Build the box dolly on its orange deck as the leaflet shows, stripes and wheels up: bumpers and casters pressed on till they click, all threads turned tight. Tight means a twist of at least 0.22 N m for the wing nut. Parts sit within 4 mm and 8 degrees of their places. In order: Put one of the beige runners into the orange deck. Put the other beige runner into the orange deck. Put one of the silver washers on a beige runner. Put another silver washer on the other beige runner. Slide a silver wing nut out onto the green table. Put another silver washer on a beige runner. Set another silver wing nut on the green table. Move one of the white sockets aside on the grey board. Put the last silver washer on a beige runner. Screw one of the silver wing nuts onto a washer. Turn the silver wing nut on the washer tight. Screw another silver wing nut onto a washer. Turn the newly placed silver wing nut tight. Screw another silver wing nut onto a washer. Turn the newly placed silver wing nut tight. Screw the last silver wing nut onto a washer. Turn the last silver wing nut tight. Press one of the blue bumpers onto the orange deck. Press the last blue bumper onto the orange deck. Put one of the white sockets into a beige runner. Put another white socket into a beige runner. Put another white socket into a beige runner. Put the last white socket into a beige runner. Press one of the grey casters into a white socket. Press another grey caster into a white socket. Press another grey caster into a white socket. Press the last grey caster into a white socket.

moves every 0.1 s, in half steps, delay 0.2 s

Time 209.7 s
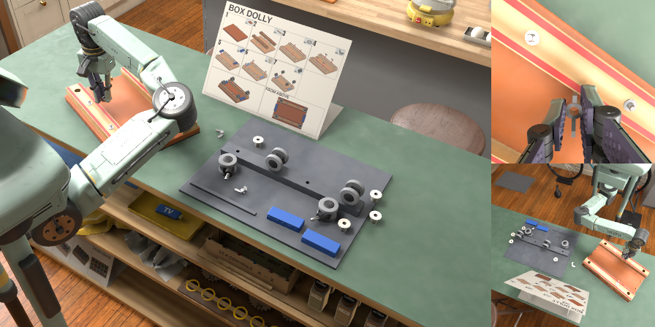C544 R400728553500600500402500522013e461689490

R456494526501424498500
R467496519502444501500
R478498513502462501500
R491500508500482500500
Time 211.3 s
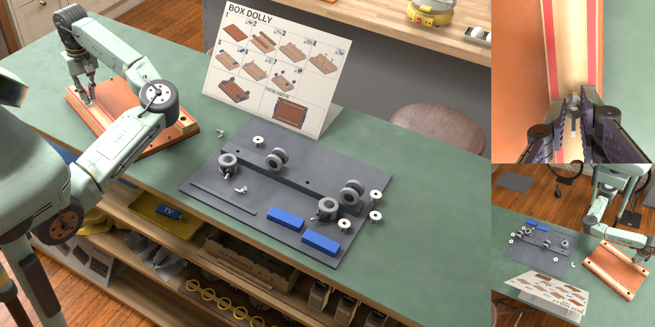C544 R387735562500600500418500443013e451697502

R499510502
hold
hold
R498502499500550500500
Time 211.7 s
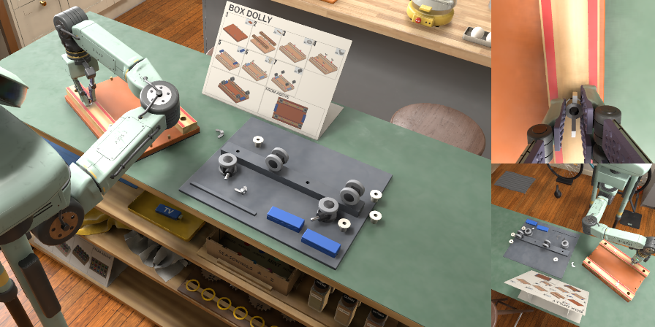C544 R387737561500600500418500443013e451698502

R500502497500598500500
R500502497500616500500
R498502499500618500500
R498502499500622500500
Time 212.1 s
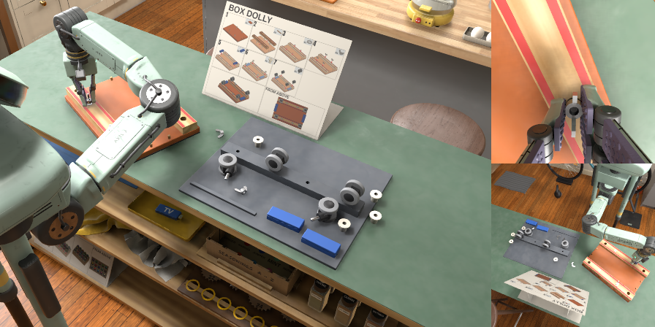C544 R387737561500600500401500485013e451696502

R498502499499620502500
R500502500499618502500
R500502500500620500500
R501502498500620500500
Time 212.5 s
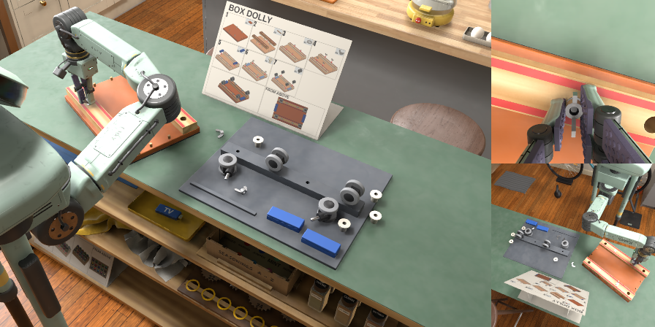C544 R387737561500600500427500568013e451691500

R501502498499620502500
R501502498499620502500
R501500498498620499500e497490497
R501500498498620499500
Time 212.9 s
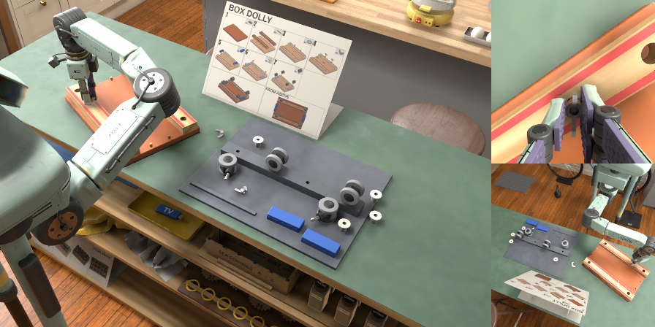C544 R387737561500600500495500600013e451686498

R501500498500618500500e498494499
R501500498500618500500e502506501
R501500498497618500500
R501500498497620500500e500506503
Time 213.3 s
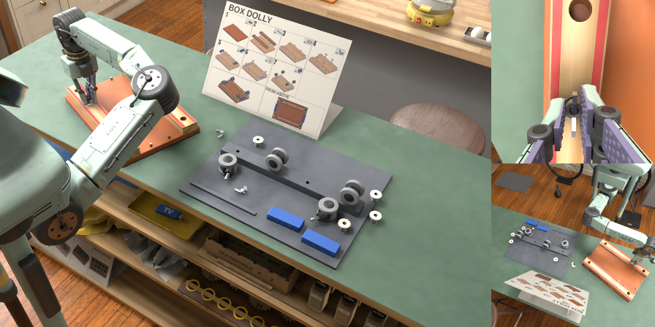C544 R386737561500600501582500557013e450683497

R503500497500620500500
R501500496500618500500e501500498
R501500496497618500500e500508503
R501500496497618500500e499500502
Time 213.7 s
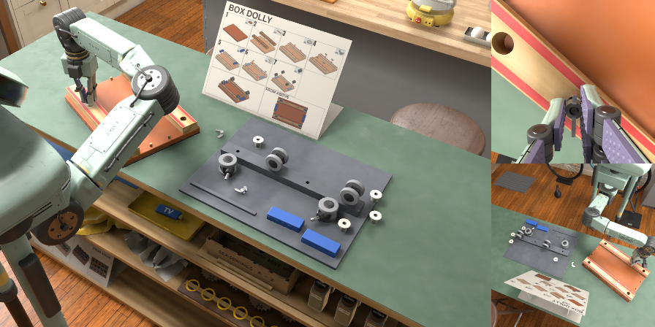C544 R386737561500600501596500471013e450683497

R501500496499618502500e502504501
R501500496499618502500
R500500497497618500500e495486496
R500500497497620500500
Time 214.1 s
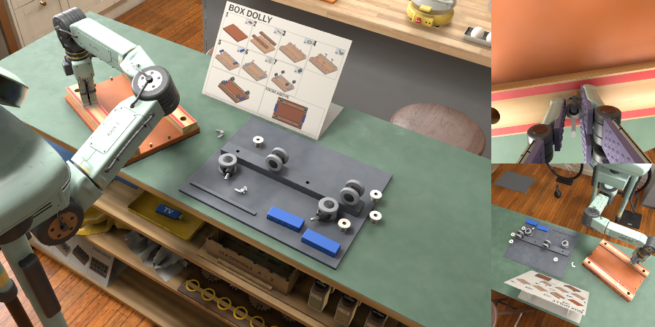C544 R387737562500600501538501408013e451684498

R500500497497610500500
R500500497499568502500
hold
hold
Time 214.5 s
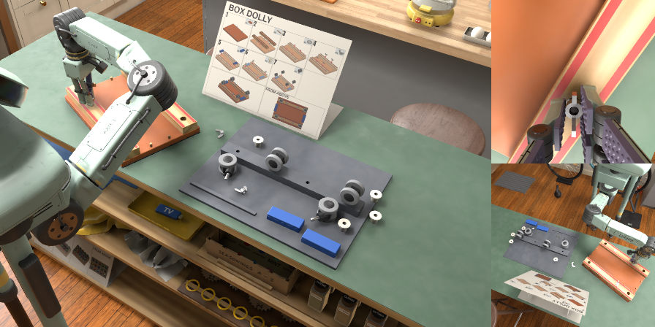C544 R387738562500600501459501409013e449679496

hold
R500500497498500499513
hold
hold
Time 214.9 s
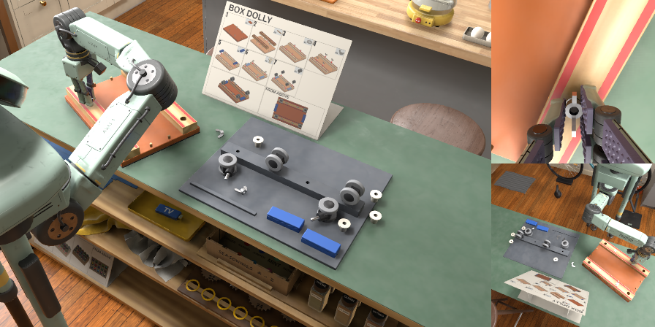C544 R387738562500600501454501411014e449678496

hold
hold
hold
R498500499500474500519
R498500499500428500500
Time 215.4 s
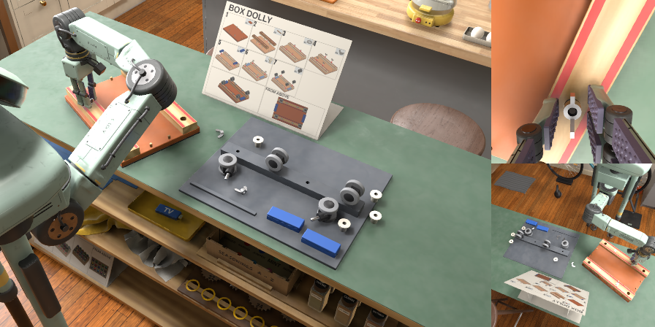C544 R387738561500600500454500411027e449678496

R500500500500396500500
R500500500500386500500
R500500500500384500500
R500500500500382500500
